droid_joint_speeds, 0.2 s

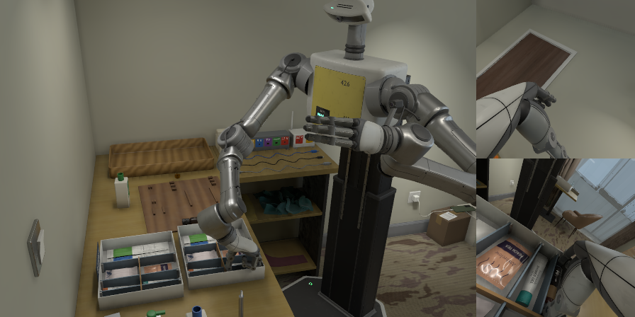R joints 58 5 -63 52 90 -85 -102, 566 60 28, 4 -1 -100, -87 48 -4, 52, tips 11 4 134, 17 97 135, 7 47 73, -11 45 65. L joints 7 67 0 129 9 -18 135, 592 327 609, 54 -84 -2, -79 -50 -35, 104, tips 9 10 133, 25 -112 135, 7 -113 135, -11 -113 131. Torso joints 860. Base. Camera 1276 918 930, -56 -71 -41, -79 62 1

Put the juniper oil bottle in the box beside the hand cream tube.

[0.00, 0.02, 0.00, 0.05, 0.00, -0.01, 0.03, 0.50, 0.000, 0.000, 0.000, 0.000, 0.000, 0.000, 0.000, 0.000, 0.011, 0.000, -0.005, 0.004, 0.00, 0.00, 0.00, 0.00, 0.00, 0.00, 0.00, 0.00, 0.000, 0.000, 0.000, 0.000, 0.000, 0.000, 0.000, 0.000, 0.000, 0.000, 0.000, 0.000, 0.000, 0.000, 0.000, 0.00]
